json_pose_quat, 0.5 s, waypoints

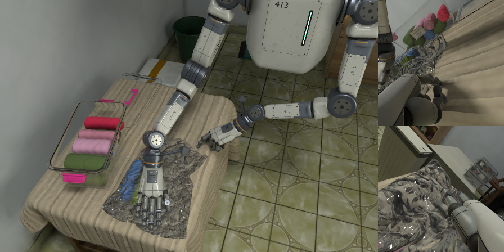R 477 -295 494, 12 1 -99, 95 28 12, 29, tips 55 104 74, 27 143 96, 4 153 102, -18 145 97, -40 123 85. L 203 -171 514, 9 -17 -98, -47 86 -19, 0, tips 32 -78 94, 28 -109 122, 5 -40 64, -10 -38 58, -22 -38 55. Camera 979 1 1458, -65 -23 -72, -31 95 -2
{"right": {"position": [0.477, -0.295, 0.494], "rotation": [0.046, 0.597, 0.800, 0.040], "gripper": 0.029, "thumb": [0.055, 0.104, 0.074], "index": [0.027, 0.143, 0.096], "middle": [0.004, 0.153, 0.102], "ring": [-0.018, 0.145, 0.097], "little": [-0.040, 0.123, 0.085]}, "left": {"position": [0.203, -0.171, 0.514], "rotation": [0.025, -0.247, 0.964, -0.093], "gripper": 0.000, "thumb": [0.032, -0.078, 0.094], "index": [0.028, -0.109, 0.122], "middle": [0.005, -0.040, 0.064], "ring": [-0.010, -0.038, 0.058], "little": [-0.022, -0.038, 0.055]}}

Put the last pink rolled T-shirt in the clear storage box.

{"right": {"position": [0.477, -0.295, 0.491], "rotation": [0.040, 0.597, 0.801, 0.033], "gripper": 0.028, "thumb": [0.056, 0.104, 0.074], "index": [0.027, 0.143, 0.097], "middle": [0.003, 0.150, 0.106], "ring": [-0.018, 0.145, 0.098]}, "left": {"position": [0.202, -0.171, 0.511], "rotation": [0.021, -0.243, 0.966, -0.084], "thumb": [0.033, -0.078, 0.095], "index": [0.031, -0.107, 0.122], "ring": [-0.010, -0.037, 0.059], "little": [-0.022, -0.037, 0.055]}}
